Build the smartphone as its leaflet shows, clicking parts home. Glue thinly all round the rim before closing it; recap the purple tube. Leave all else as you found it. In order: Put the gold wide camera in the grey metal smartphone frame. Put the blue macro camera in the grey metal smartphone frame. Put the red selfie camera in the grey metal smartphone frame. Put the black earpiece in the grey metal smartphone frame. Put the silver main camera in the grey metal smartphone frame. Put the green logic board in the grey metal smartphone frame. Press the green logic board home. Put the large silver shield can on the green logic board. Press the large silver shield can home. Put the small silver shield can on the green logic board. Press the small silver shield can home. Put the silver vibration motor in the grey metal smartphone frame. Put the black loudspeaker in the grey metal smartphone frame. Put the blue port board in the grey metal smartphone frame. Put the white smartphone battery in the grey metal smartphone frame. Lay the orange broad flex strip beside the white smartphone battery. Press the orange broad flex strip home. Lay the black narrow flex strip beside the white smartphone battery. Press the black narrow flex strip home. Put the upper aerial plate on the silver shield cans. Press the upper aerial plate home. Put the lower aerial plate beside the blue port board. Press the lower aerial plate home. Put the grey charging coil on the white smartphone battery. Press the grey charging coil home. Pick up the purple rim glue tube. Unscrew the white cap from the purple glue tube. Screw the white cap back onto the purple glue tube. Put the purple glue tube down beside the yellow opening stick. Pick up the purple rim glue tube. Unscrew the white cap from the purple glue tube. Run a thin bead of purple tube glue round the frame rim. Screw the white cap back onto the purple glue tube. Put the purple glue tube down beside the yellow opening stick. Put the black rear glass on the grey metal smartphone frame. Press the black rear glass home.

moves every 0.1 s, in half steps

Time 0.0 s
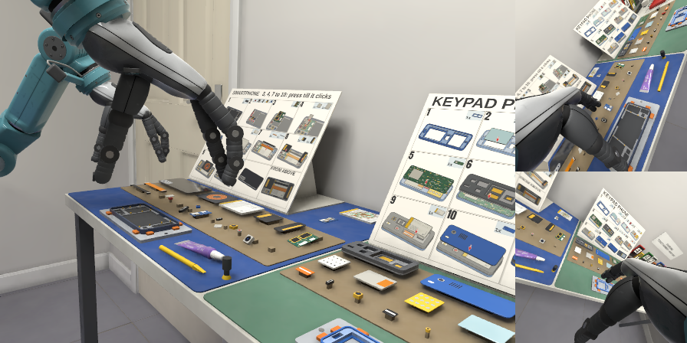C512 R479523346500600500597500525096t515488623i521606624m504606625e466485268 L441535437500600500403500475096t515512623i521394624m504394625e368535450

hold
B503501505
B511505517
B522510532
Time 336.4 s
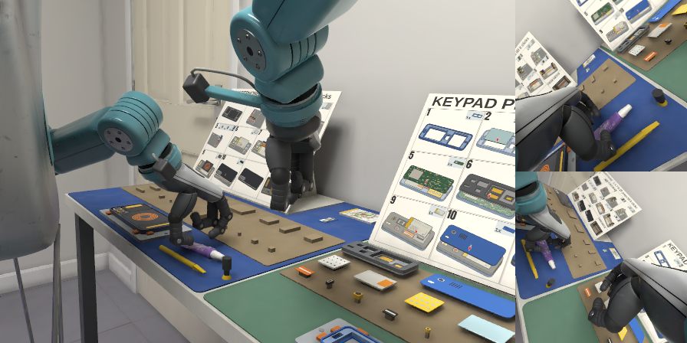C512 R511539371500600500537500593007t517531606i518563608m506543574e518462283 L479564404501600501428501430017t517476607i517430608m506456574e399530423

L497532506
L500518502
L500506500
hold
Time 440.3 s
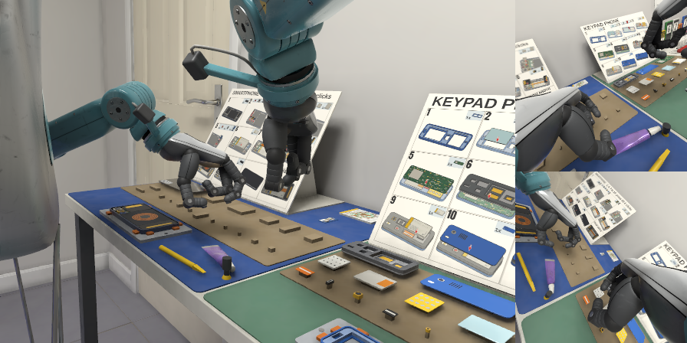C512 R511534373498600501539500592009t517530606i518565608m506544574e515472279 L485551409525591467413506451017t517476606i517431608m506457575e385531434

R506532483 L510512461532504521500
R502524498 L508514461533504523500
L508514463532504521500
L508514465530504519500
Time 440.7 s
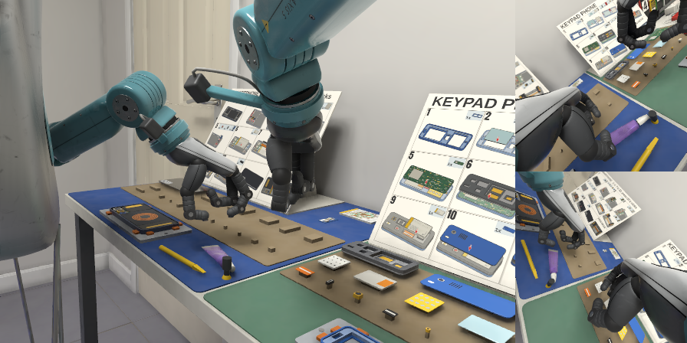C512 R512539371500600500537500593009t517530606i518565608m506544574e514473278 L487554401510599489411503455017t517476606i517431608m506457575e397530427

L507518469526502517500e550486481
L504526481515502510500e534488502
L501534492e511494511
L500524498
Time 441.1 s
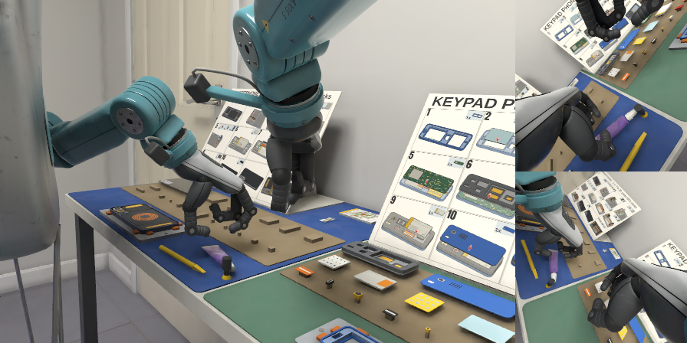C512 R512539371500600500537500593009t517530606i518565608m506544574e514473278 L488559398501600501410502456017t517476606i517431608m506457575e404528425

L500510500500500500500
L500502500
hold
hold
hold
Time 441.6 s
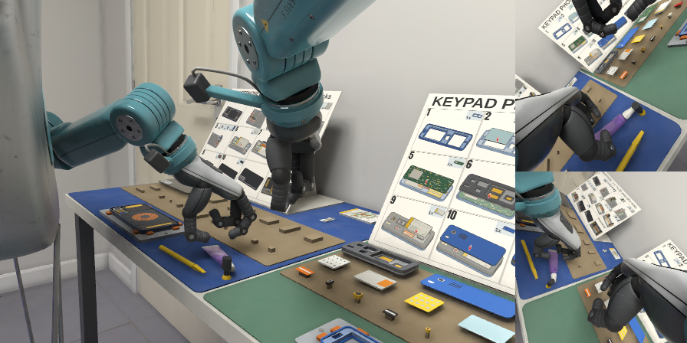C512 R512539371500600500537500593009t517530606i518565608m506544574e514473278 L487560398501600501410502456017t517476606i517431608m506457575e404528425

hold
L500516504500502500500
L501532506500504500500
L499538506500504500500
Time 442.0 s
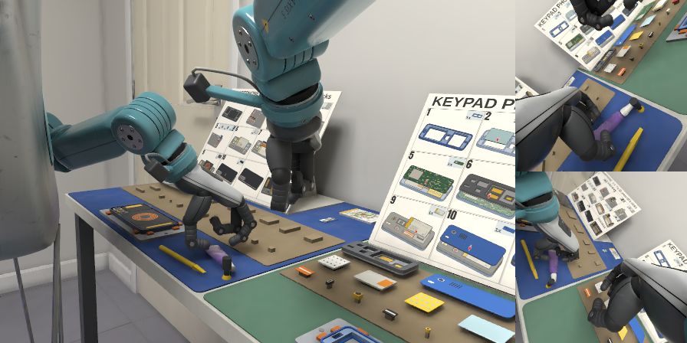C512 R512539371500600500537500593009t517530606i518565608m506544574e514473278 L488564398501600501409501458017t517476606i517431608m506457575e403529426

L498532502
L500518500
hold
L500500500
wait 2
Lt501495500i501505500
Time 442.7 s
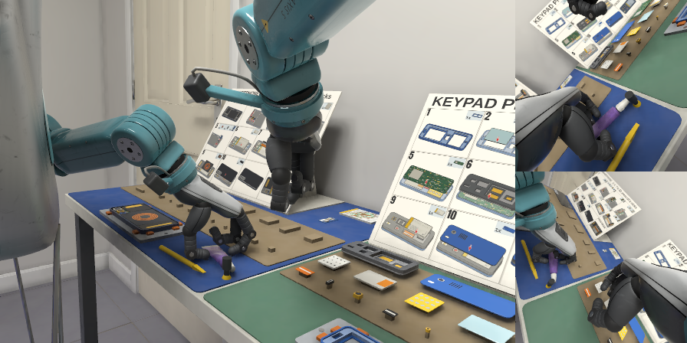C512 R512539371500600500537500593009t517530606i518565608m506544574e514473278 L487568398502600501409502458017t517476606i517431608m506457575e402529426

hold
Li500505500
Li500505500
Lt500499500i500505500
Lt500498500i500502500
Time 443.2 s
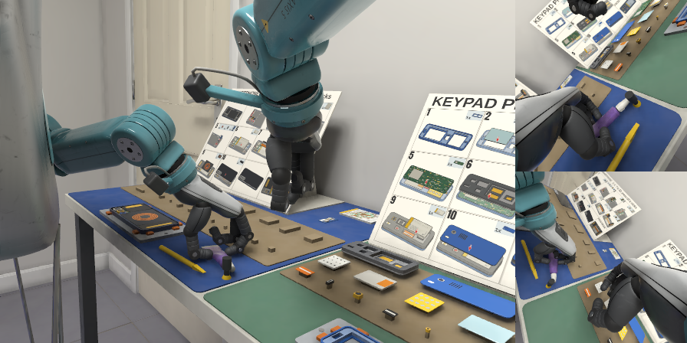C512 R512539371500600500537500593009t517530606i518565608m506544574e514473278 L488567399502600501409502458009t518471607i518437608m506457574e402529426

Lt499501499i500501499
Lt500499498i501503498m500500498
Lt500497498i501505497m500500497
Lm500500497
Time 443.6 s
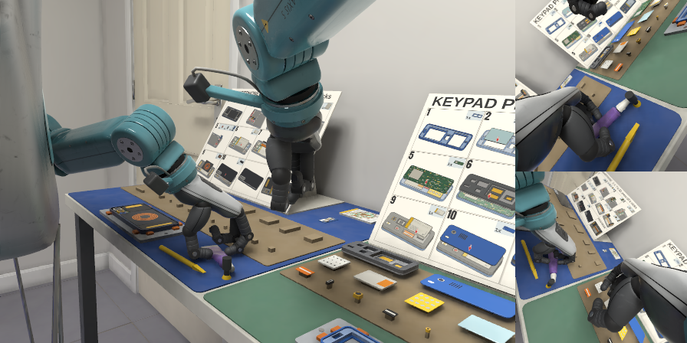C512 R512539371500600500537500593009t517530606i518565608m506544574e514473278 L487567398502600501409502458009t517471606i518437608m506457572e402529426

Lt501495499i501506498m500500497
Lm500500497
Lm500500497
Lm500500497
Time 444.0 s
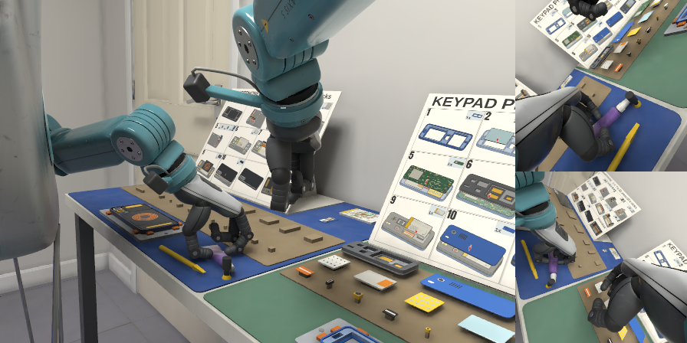C512 R512539371500600500537500593009t517530606i518565608m506544574e514473278 L487567398502600501409502458009t518470607i518437608m506457569e402529426

hold
Lm500500497
Rt501498504i500503505m500500504
Rt501487514i498517515m499503521 Lm500500497
Rt500471518i502531517m497524542
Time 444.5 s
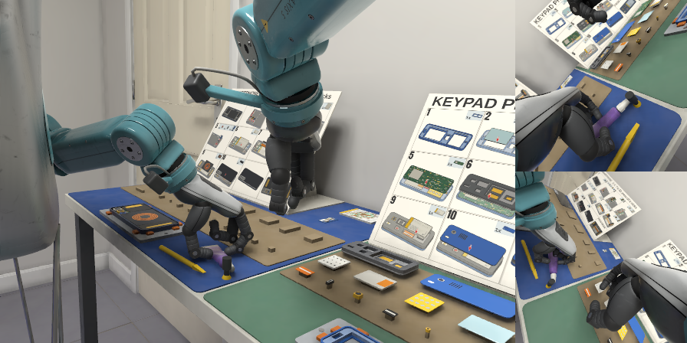C512 R512539371500600500537500593021t518523616i516575619m506544588e514473278 L487567398502600501409502458009t518470607i518437608m506457564e402529426

Rt500466513i505534510m499548544
Rt499472503i507523501m500558528 Lm500499499
Rt498485499i505509499m503537509
Rt497492498i503504499m502521500
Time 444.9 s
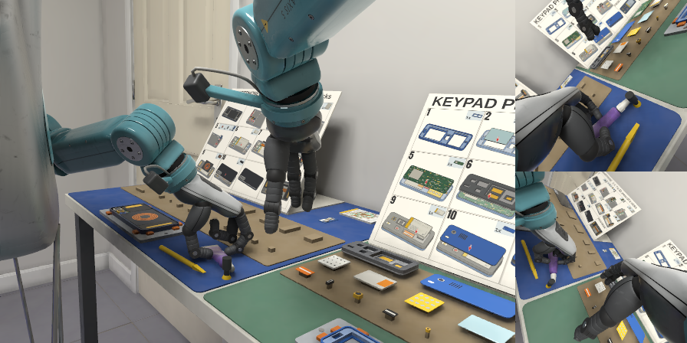C512 R512539371500600500537500593096t517490624i523605625m506600625e514473278 L487567398502600501409502458009t518470607i518437608m506456563e402529426

Rt498496499
hold
Rt500503501i500497501m500496500 L500500500
Rt500508501i500492501m500489500 L500480500
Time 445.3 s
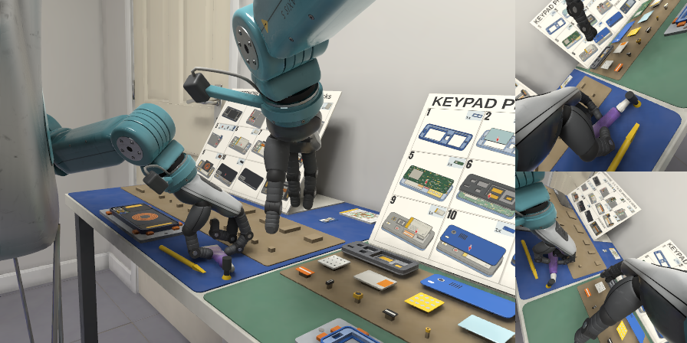C512 R512539371500600500537500593096t515489624i524604625m506604625e514473278 L487567398501600501409501458009t518470607i518437608m506456563e402529426

Rt500511501i500489501m500487500 L500458502498500500500
Rt500512500i500488500m500487500 L499446512491498495500
Rt500511500i500489500m500487501 L495448527483496490500
Rt500512500i500488500m500488500 L492462539476492486500
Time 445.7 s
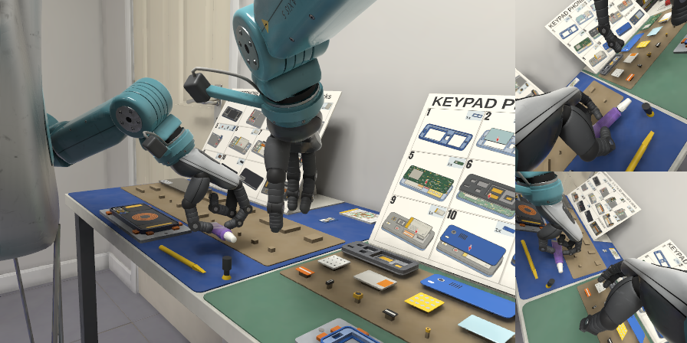C512 R512539371500600500537500593069t515504624i524589625m506587625e514473278 L487556402507599492410503457009t518470607i518438608m506456563e401529429

Rt500514500i500488500m500488500 L491472547470492483500e454504541
Rt500512500i500489500m500488500 L491476549468490481500e446502544
R500500502498502500500t500511500i500488500m500488500 L489478551468490481500
R499496506498508502500t500510500i500488500m500489500 L489478549468490481500
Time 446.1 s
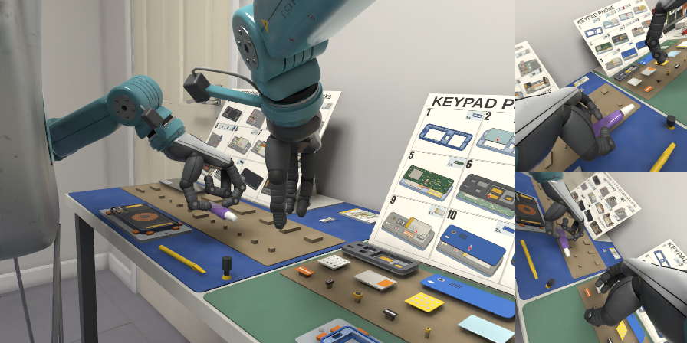C512 R512539371500600500538500592040t515518625i524574626m506572625e514473278 L485551411521594471414504450009t518470607i518438608m506456563e390530437

R497492512501514506500t500509500i500494500m500495500 L489480549468490481500
R494488521501522510500t500503500i500494500m500496500 L489480549468490481500
R493486527501528514500t500503500 L489482549468490481500
R491482531502532516500t500502499m500498499 L489480549468490481500
